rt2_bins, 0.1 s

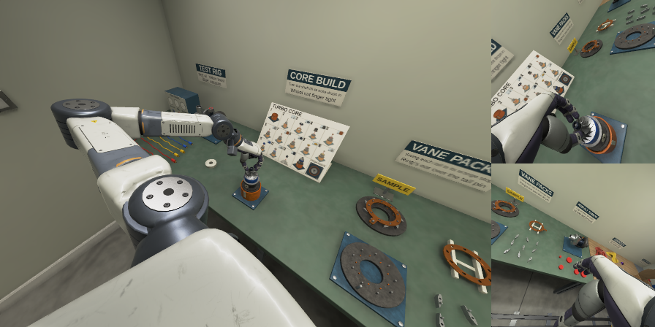R 342 -523 1266, 0 0 -100, 100 0 0, 96, tips 15 -12 123, 21 106 124, 4 106 125, -13 107 122, -28 104 102. L 373 456 1041, 0 0 -100, -94 33 0, 23, tips 15 -28 124, 24 -66 125, 7 -66 125, -10 -40 66, -22 -39 59. Base. Head 57 43. Camera 94 69 1512, 40 61 -69, 84 -54 0

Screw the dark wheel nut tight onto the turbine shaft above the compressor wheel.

0 128 128 128 128 128 128 0 128 128 128 128 128 128 128 128 128 128 128 128 128 128 128 128 127 128 128 129 155 194 128 128 128 128 128 128 128 128 128 128 128 128 128 128 128 128 128 128 128 128
